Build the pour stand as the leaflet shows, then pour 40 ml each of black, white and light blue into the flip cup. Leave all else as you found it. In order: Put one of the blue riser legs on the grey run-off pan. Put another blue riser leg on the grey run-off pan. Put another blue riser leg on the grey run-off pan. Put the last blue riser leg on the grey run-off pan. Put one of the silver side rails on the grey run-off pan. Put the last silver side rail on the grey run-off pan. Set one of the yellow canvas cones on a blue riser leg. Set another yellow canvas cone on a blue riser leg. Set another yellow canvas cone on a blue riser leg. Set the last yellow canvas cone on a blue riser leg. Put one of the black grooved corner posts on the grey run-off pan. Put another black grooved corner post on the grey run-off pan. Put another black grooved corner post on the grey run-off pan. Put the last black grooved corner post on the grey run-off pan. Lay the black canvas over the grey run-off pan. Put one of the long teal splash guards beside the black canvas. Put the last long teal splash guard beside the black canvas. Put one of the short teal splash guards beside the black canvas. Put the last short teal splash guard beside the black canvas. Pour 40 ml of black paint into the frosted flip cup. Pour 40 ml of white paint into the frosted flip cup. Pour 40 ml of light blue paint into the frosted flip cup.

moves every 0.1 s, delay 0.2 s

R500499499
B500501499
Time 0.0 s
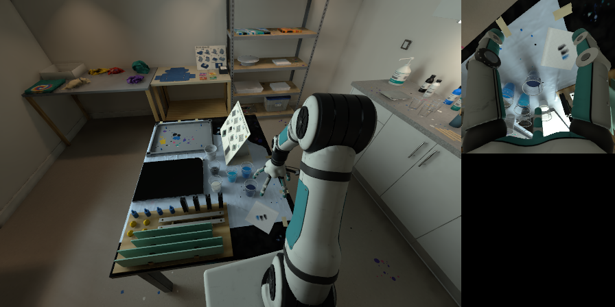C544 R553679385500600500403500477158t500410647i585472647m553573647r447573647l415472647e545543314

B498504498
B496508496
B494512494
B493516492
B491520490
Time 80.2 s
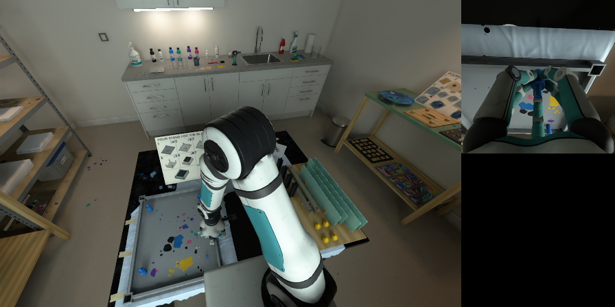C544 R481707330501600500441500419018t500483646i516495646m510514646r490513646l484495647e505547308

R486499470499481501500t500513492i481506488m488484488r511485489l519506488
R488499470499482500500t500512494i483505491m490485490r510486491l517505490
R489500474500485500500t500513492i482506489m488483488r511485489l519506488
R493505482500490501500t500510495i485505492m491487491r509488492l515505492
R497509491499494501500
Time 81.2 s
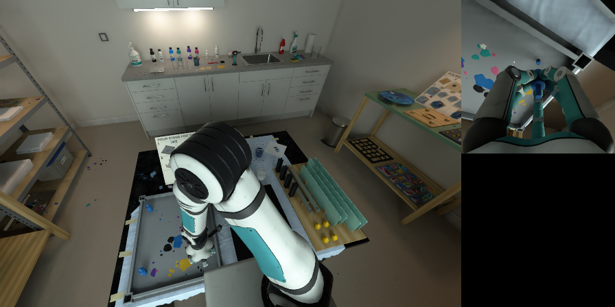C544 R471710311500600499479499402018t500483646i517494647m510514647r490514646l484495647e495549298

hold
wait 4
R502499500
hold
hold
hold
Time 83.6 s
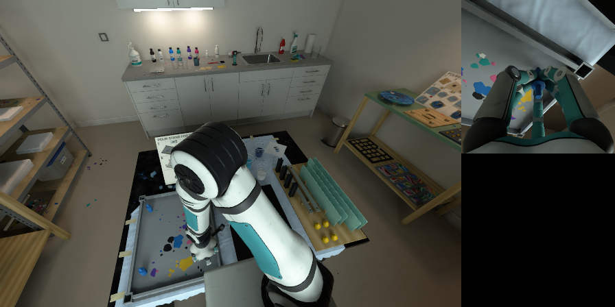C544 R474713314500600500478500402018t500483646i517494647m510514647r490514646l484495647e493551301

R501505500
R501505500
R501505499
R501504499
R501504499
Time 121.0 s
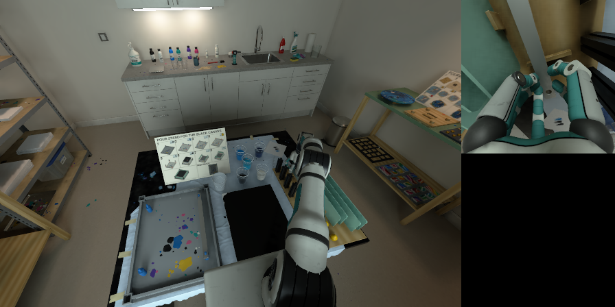C544 R604715440501600501447500585018t500491647i532495645m523523645r494508648l496499645e571610352

R499454499497500499500
R499456499496500499500
R499462498
R499474498497500500500
R499483499
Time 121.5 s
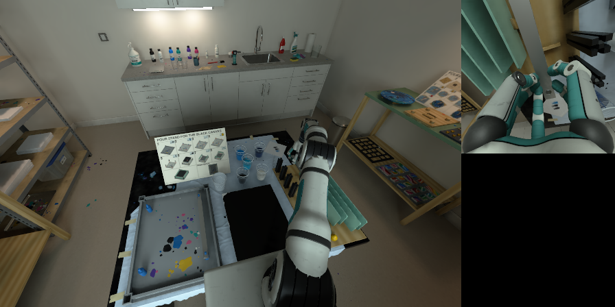C544 R604694440501600496447504585018t500491647i532496645m523522645r494508648l496499645e570600351

R499491499
R500494499
R500496498499500499500
hold
hold
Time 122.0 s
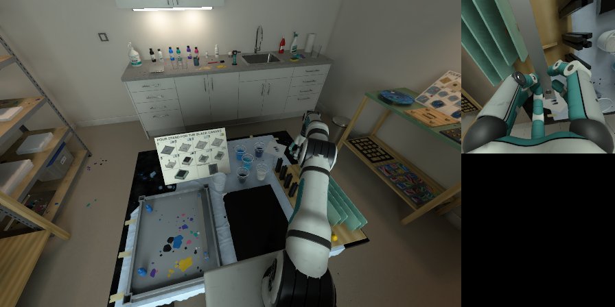C544 R604686440501600494447506585018t500491647i532496645m523522645r494508648l496499645e569598350

hold
hold
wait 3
R489496490500495500500
R478494482499490500500
R467493475499486499500
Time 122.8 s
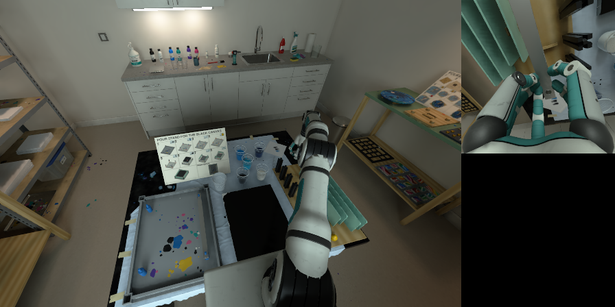C544 R604686440502600494447506585018t500491647i532496645m523522645r494508648l496499645e569598350

R461498472499484499500
R458500470500482500500
R458500470499482500500
R459500469499482499500
R459500469499482499500
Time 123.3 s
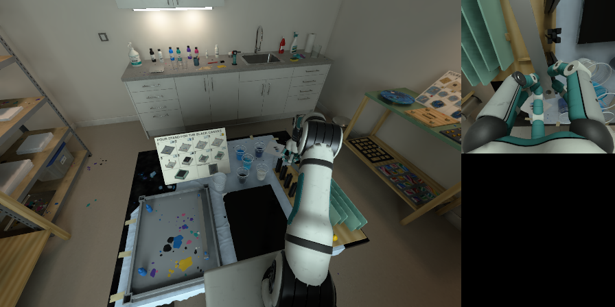C544 R588685428504600494428507569018t500491647i532496645m523522645r494508648l496499645e561575344

R459500469499482500500
R459500470499482500500
R459501470499482500500
R459501470499482499500
R459500469499483499500
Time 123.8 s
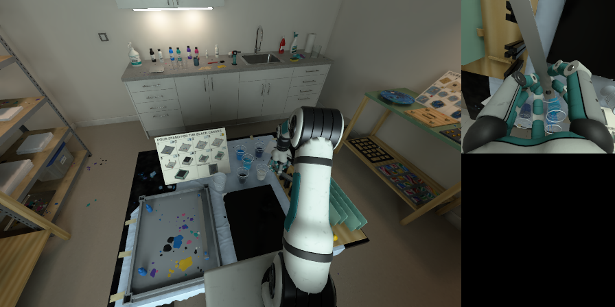C544 R566686412507600496409508541018t500491647i532496645m523522645r494508648l496499645e550560335

R459500469499483500500
R460501470499482500500
R460501470500482499500
R460500470500482499500
R460500470500482500500
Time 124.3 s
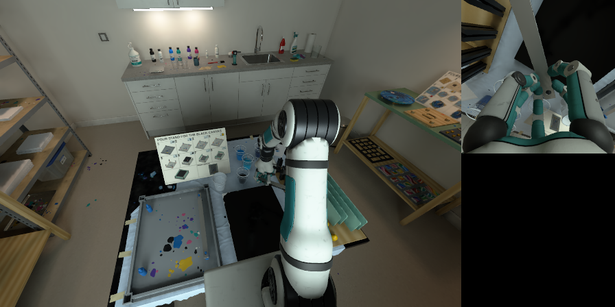C544 R544687396509600498401509509018t500491647i532496645m522522645r494508648l496499645e539551326

R460501470500482500500
R460501469499482500500
R460501470499483500500
R460501470500483500500
R460501470500482499500
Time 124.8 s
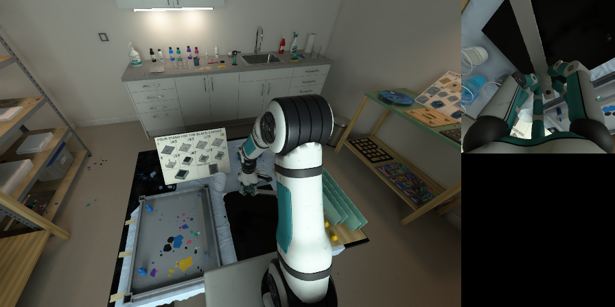C544 R523688380510599502403510476018t500491647i532496645m522522645r494508648l496499645e530545317

R460500470500482499500
R461500470500482500500
R461501470500482500500
R461501470501482500500
R461501469500482500500
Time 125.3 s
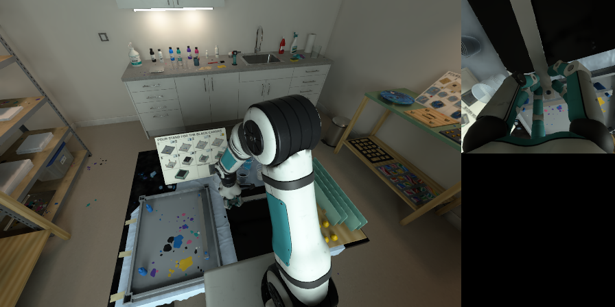C544 R501688365510599506416512446018t500491647i532496645m522522645r494508648l496499645e521542309

R461500470500482501500
R460501470500482501500
R460501470500483500500
R461501470501483500500
R461500471501482500500
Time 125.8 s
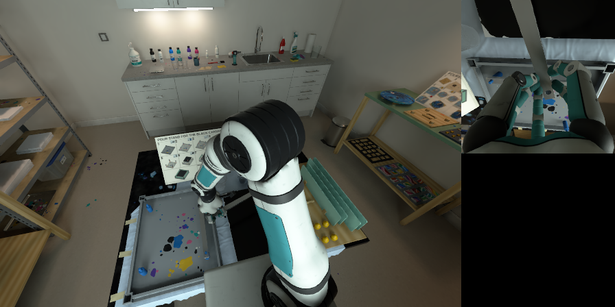C544 R479689349507599510439512422018t500491647i532496645m522522645r494508648l496499645e512542302

R461500470500482500500
R460501470500482500500m476476481
R460501470500482501500
R461501470500482501500
R461500471501482501500
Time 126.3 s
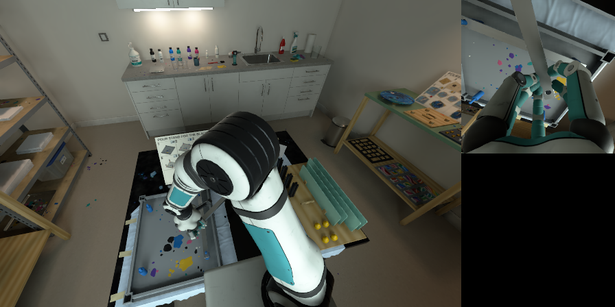C544 R458690333504599513467513406018t500491647i532496645m522522645r494508648l496499645e503543295

R461500471501482500500
R461500470500482500500
R460501470500482501500
R460501471501483501500
R461500471501482501500
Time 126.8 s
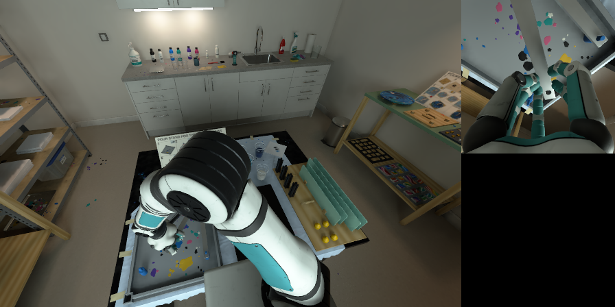C544 R436691318499599514500514401018t500491647i532496645m522522645r494508648l496499645e493547288

R461500471500482501500
R461501471500482501500
R461501471501483501500
R463501472501483501500
R466503475500484501500
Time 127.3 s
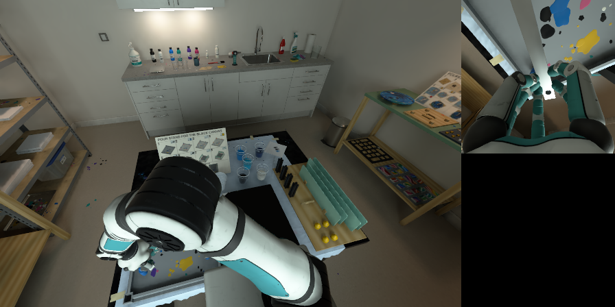C544 R417692304494599513529514405018t500491647i532496645m522522645r494508648l496499645e484553282

R478507483500490501500
R490510492500495501500
R498507498
R501504500
R502501500501500501500
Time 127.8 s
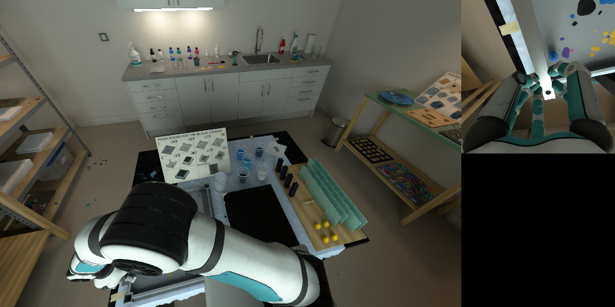C544 R400696291490599512552515416018t500491647i531496645m522522645r494508648l496499645e476559277

hold
hold
R501498500501501500500
hold
hold
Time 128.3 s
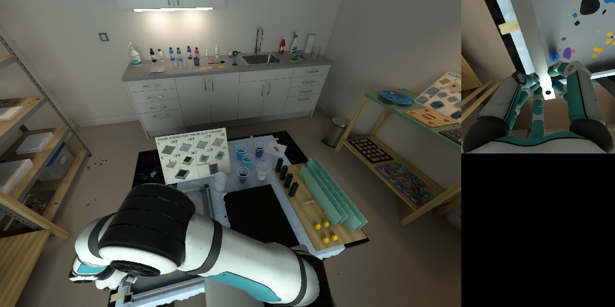C544 R400697291490599512552516416018t500491647i532496645m522522645r494508648l496499645e476560277

hold
hold
R501499501
R502499502
hold
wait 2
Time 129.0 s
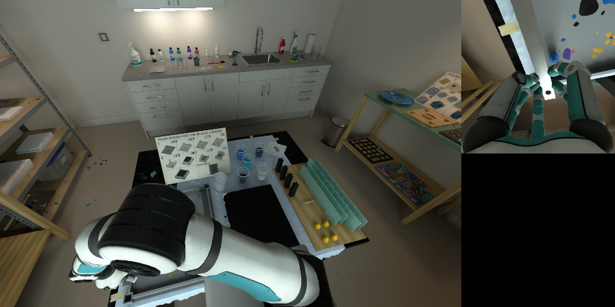C544 R401697292490599513552516416018t500491647i532496645m522522645r494508648l496499645e476560277

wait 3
R504503509501499500500
R507507518
R510510525501499501500
R509511525
R507511517
R504510508
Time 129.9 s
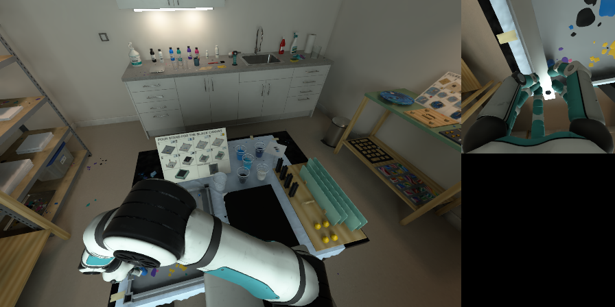C544 R403700298489599513553517417018t500491647i531496645m522522645r494508648l496499645e475561281

R502505502
R501501500
hold
hold
R501500500
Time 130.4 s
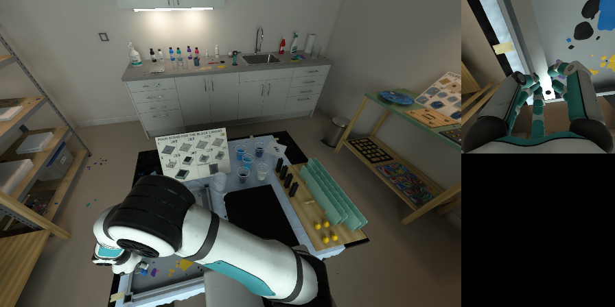C544 R404705303489599513553517417018t500491647i532496645m522522645r494508648l496499645e474563283

R501502500500500500500
R501503500
R501503500499500500500
R501503500
R501503500499500500500
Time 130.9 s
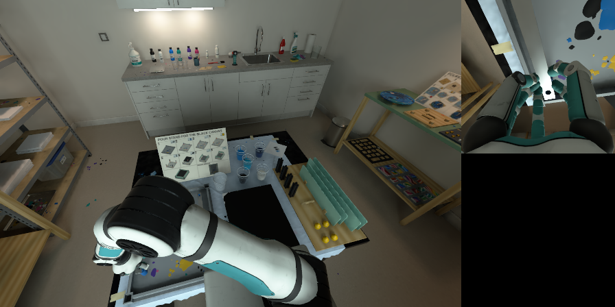C544 R404706303489599512553516417018t500491647i532496645m522522645r494508648l496499645e473564284

R501504500499500500500
R501504500499500500500
R501504500
R501504500500500500500
R501505500
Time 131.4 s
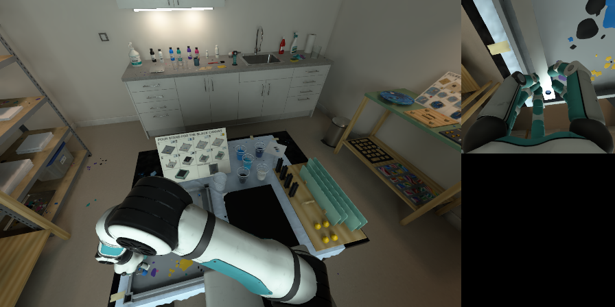C544 R404709303490599510553514416018t500491647i532496645m522522645r494508648l496499645e472566285

R501505500
R501504499
R501504499
R501505499
R501506500
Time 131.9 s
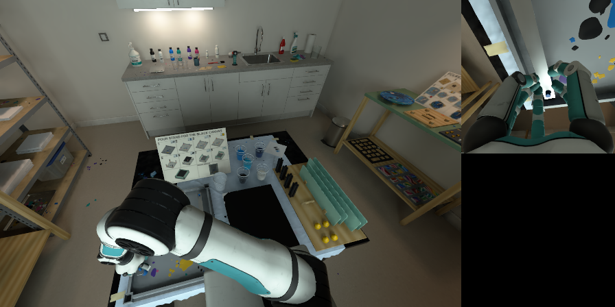C544 R404712303490599510553514416018t500491647i531496645m522522645r494508648l496499645e471568285

R501499500
hold
hold
hold
hold
